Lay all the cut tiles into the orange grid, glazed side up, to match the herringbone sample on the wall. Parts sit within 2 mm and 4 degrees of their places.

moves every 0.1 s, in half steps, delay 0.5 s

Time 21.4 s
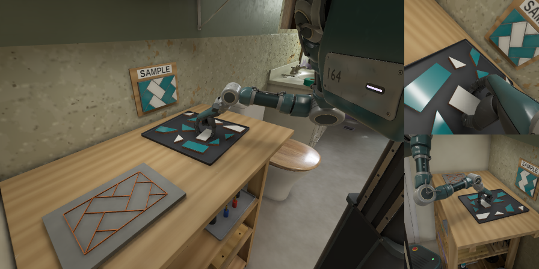C529 R501602431499600500413499549047t515516624i524577626m506578626r490540566l479539560e601557392

R500474497t500511499i499493500m500494499r500500497l501501498
R499468496l501501498
R491460487502492499500r500500497l500500498
R483456475502484499500r500500497l500500498
R471462459499474498500
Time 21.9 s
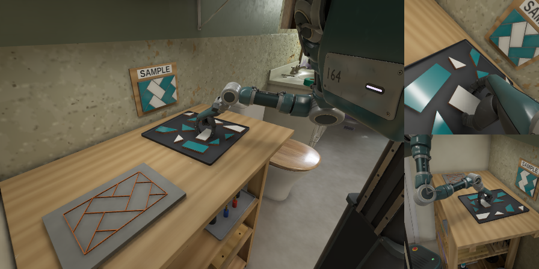C529 R501601431499600500413500549045t515517624i524577625m506577625r490540563l479539557e601557392

R463472448499468498500r500501497l500501498
R456484441500462497500
R454492437502460499500
R454496434499460498500r500501499l500501498
R454498434499460498500
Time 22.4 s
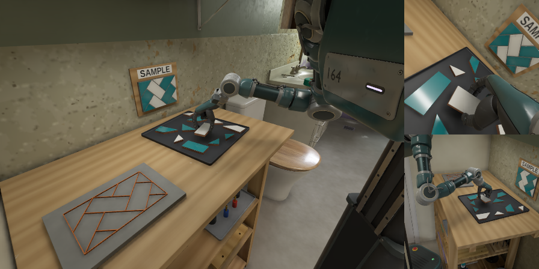C529 R499592428500600500409500542044t515517624i523576626m506576625r490540559l479540554e601554396

R455498436500458500500
R455498436500458500500r500501499
R457498435500460500500
R457500435502460499500
R455500436502460499500
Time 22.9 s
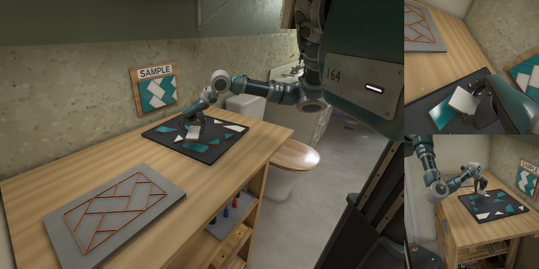C529 R488589413502600501400502509044t515517624i523576626m506576625r490541557l478541552e594551406

R455498436499460498500
R457498435499460498500
R457498435500460500500
R456498433500460500500e427512493
R457496435500460500500e425514487
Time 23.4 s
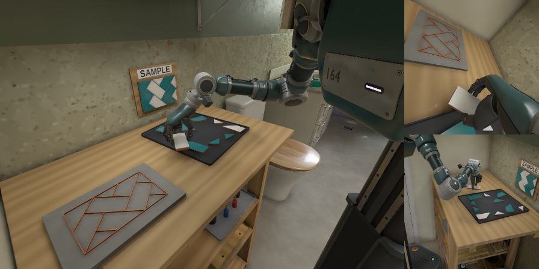C529 R476589396502600503404503472044t515517624i523576626m506576625r490542556l478542551e580549415

R459496434500458500500e424514482
R459498434501458502500
R459498434501460502500
R459498434500460500500
R457498435502460499500
